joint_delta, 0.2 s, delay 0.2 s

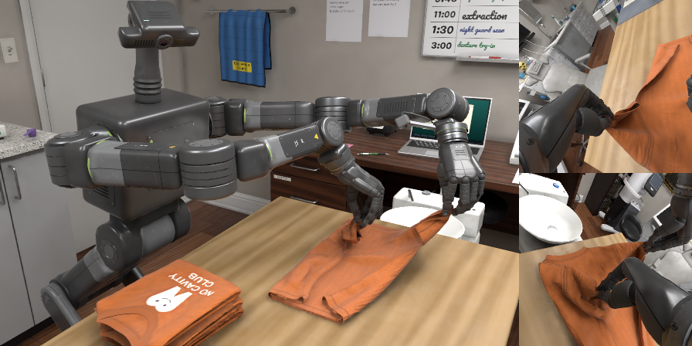R joints 101 -5 -91 77 66 -69 57, 511 183 74, -3 -2 -100, 87 49 -4, 0, tips 14 38 125, 22 49 125, 6 50 127, -13 47 121, -28 48 110. L joints 98 25 -73 39 101 -75 -43, 690 207 131, 0 0 -100, -58 82 0, 0, tips 13 -41 123, 22 -48 125, 2 -48 125, -12 -47 122, -28 -49 109. Torso joints 223. Base. Camera 882 -752 543, -54 77 -34, 82 57 -2

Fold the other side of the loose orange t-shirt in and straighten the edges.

R523501519560492477536500t506538480i496479489m499487493r500500500l500500500 L500499500499500500500500t506467482i495521489m503511494r500500500l500500500 B500500500
